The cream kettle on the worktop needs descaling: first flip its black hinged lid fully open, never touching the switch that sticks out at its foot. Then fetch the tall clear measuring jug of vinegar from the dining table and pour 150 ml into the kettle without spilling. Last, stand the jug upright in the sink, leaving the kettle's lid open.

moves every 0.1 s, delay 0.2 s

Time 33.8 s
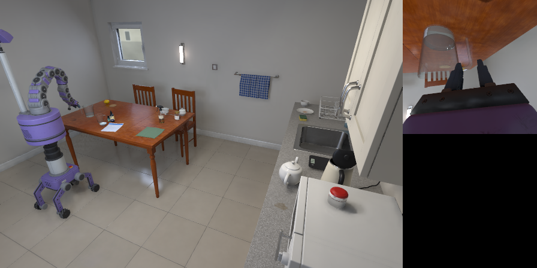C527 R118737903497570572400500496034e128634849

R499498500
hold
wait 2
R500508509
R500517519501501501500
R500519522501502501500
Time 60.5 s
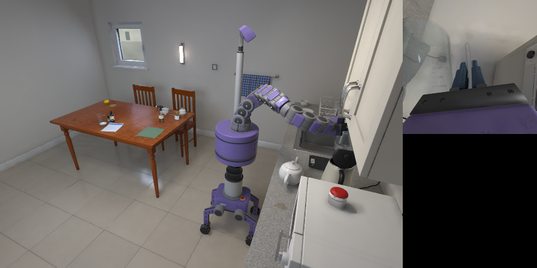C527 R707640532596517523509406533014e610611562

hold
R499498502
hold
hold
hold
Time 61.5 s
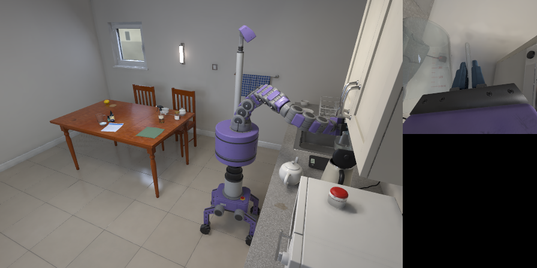C527 R707640532596517523509406533014e610611562

hold
hold
hold
hold
hold
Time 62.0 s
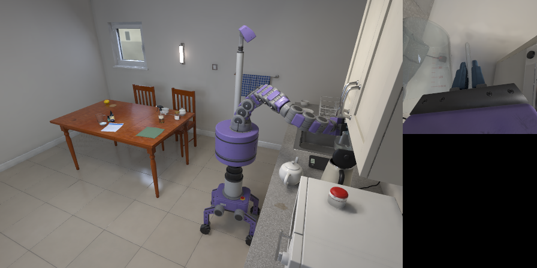C527 R707640532596517523509406533014e610611562

hold
hold
hold
hold
hold
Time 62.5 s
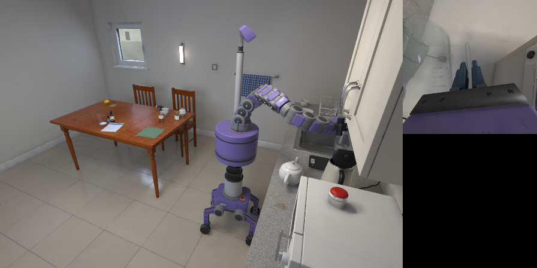C527 R707640532596517523509406533014e610611562

hold
hold
hold
hold
hold
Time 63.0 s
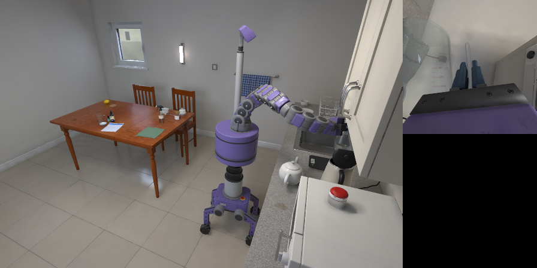C527 R707640532596517523509406533014e610611562

hold
hold
hold
hold
hold
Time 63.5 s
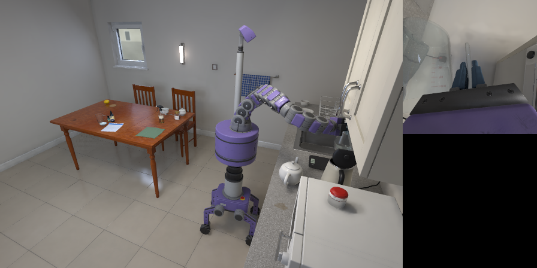C527 R707640532596517523509406533014e610611562

hold
hold
hold
hold
hold
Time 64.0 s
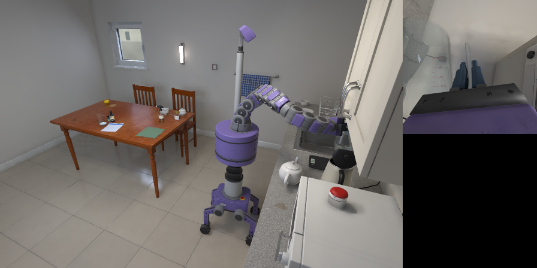C527 R707640532596517523509406533014e610611562

hold
hold
hold
hold
hold
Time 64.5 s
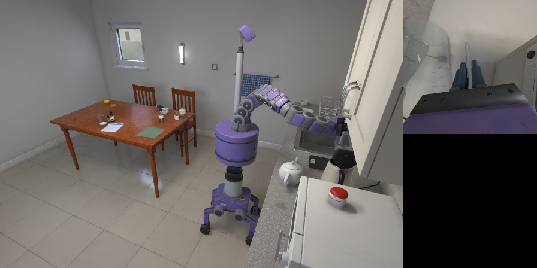C527 R707640532596517523509406533014e610611562

hold
hold
hold
hold
hold
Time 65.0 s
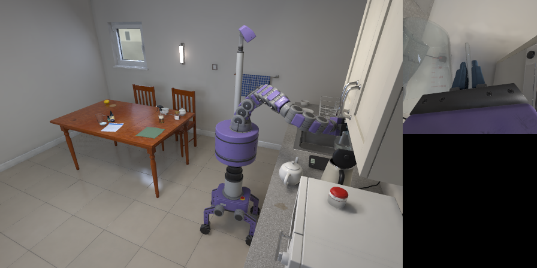C527 R707640532596517523509406533014e610611562

hold
hold
hold
hold
hold
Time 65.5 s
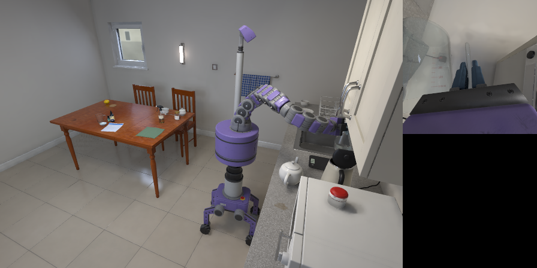C527 R707640532596517523509406533014e610611562

hold
hold
hold
hold
hold
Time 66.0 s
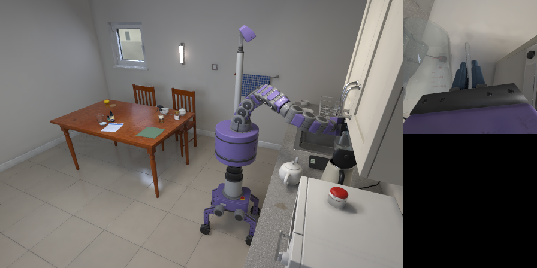C527 R707640532596517523509406533014e610611562

hold
hold
hold
hold
hold
